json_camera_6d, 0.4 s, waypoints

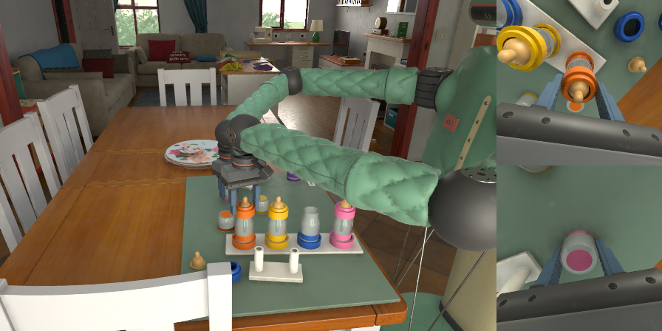R -65 88 1229, -1 92 40, -71 27 -64, 52. L -10 110 946, -1 92 40, -91 16 -38, 52. Base. Camera 1393, 1 -91 -40
{"right": {"position": [-0.065, 0.088, 1.229], "rotation": [0.701, 0.292, -0.651, -0.713, 0.274, -0.645], "gripper": 0.052}, "left": {"position": [-0.010, 0.110, 0.946], "rotation": [0.408, 0.371, -0.834, -0.913, 0.158, -0.377], "gripper": 0.052}, "base": [0.000, 0.000, 0.000]}

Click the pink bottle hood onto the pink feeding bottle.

{"right": {"position": [-0.065, 0.088, 1.229], "rotation": [0.701, 0.293, -0.650, -0.713, 0.273, -0.646], "gripper": 0.047}, "left": {"position": [-0.010, 0.114, 0.948], "rotation": [0.256, 0.392, -0.884, -0.967, 0.095, -0.238], "gripper": 0.044}, "base": [0.000, 0.000, 0.000]}
